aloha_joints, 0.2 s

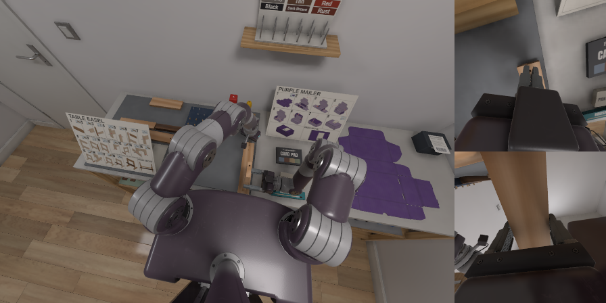R joints 17 80 42 73 -106 -87 -14, 291 -36 140, 1 100 2, -100 1 0, 70. L joints -25 69 24 54 0 19 -1, 547 -34 81, 22 -10 -97, -43 -90 -1, 6. Torso joints 870. Base. Head 10 62. Camera 6 10 927, 46 8 -88, 17 -99 0
[-0.430, 1.201, 0.421, 0.950, -0.006, 0.325, -0.010, 0.07, 0.298, 1.398, 0.734, 1.267, -1.853, -1.519, -0.249, 0.74, 0.870, 0.000, 0.000, 0.000, 0.168, 1.083]

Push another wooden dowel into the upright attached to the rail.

[-0.432, 1.232, 0.416, 0.929, -0.009, 0.318, -0.005, 0.00, 0.301, 1.399, 0.735, 1.267, -1.852, -1.515, -0.248, 0.63, 0.870, 0.000, 0.000, 0.000, 0.170, 1.083]
